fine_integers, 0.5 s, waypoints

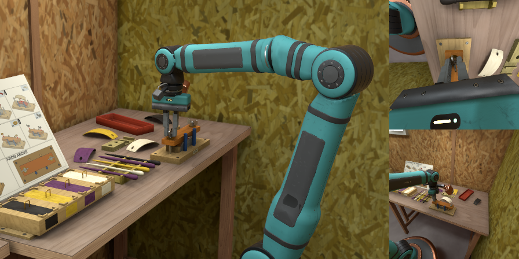R 389 -205 88, 0 0 -100, 100 -8 0, 15. Camera 78 1524 590, 13 -95 -27, -99 -14 3
38949,-20500,8751,23063,21294,-14,1476

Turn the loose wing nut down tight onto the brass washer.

38548,-20308,9179,26785,16387,-33,4976
